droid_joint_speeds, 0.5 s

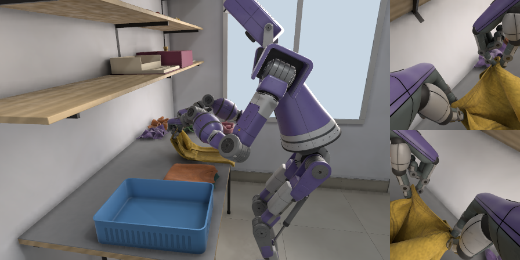R joints 30 12 -2 113 -148 62 161, 535 -140 129, 33 16 -93, 83 41 37, 0, tips 16 39 123, 16 55 124, 7 45 63, -10 43 56. L joints 49 21 -45 108 9 -56 29, 537 -13 130, 33 -17 -93, -83 42 -37, 0, tips 14 -37 126, 17 -53 126, 6 -45 62, -10 -43 55. Torso joints 453. Base. Camera 160 1167 569, 21 -93 -32, -98 -21 -3

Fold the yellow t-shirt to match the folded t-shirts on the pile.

[-0.32, -0.01, 0.13, 0.44, 0.10, -0.10, -0.02, 1.00, 0.000, 0.000, 0.000, 0.000, 0.000, 0.000, 0.000, 0.000, 0.000, 0.000, 0.000, 0.000, -0.29, 0.09, 0.05, 0.48, -0.31, -0.01, 0.10, 1.00, 0.000, 0.000, 0.000, 0.000, 0.000, 0.000, 0.000, 0.000, 0.000, 0.000, 0.000, 0.000, 0.000, 0.000, 0.000, 0.000]
